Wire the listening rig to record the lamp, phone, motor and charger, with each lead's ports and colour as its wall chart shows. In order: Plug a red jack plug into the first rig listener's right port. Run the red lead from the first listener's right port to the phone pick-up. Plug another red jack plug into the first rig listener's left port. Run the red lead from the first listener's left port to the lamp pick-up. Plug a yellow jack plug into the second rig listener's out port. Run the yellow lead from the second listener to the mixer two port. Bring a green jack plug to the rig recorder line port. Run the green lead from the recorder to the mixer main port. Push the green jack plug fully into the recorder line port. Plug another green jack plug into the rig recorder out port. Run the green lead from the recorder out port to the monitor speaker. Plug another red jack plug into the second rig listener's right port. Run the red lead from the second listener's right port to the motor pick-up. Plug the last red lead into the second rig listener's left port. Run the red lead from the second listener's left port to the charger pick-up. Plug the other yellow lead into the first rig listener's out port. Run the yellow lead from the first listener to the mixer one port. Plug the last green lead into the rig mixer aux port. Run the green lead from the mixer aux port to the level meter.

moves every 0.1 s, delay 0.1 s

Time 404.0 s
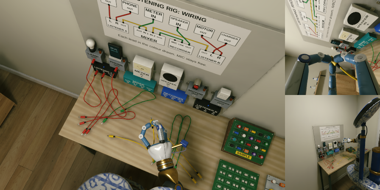C568 R515722311477504597477597490009t500489631i511505632m488507631e460686223

R541544510483510501500
R541544516483510502500
R540543519484511501500
R540542521484511501500
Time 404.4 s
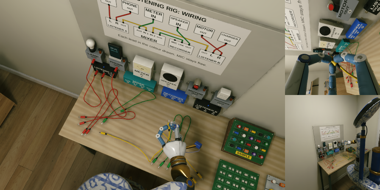C568 R534743315489528595472591470009t500489631i511505632m488507631e473687230

R539542522485510501500
R539543523486509501500e534510519
R539543523486509501500
R539542524488509500500
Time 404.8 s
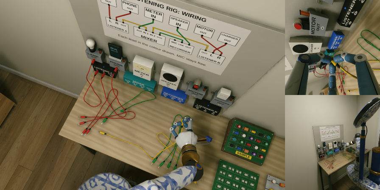C568 R552763324500549587465582454009t500489631i511505632m488507631e488690239

R535542525489508500500
R529540524491507500500
R522534521494505500500
R515527518496504500500
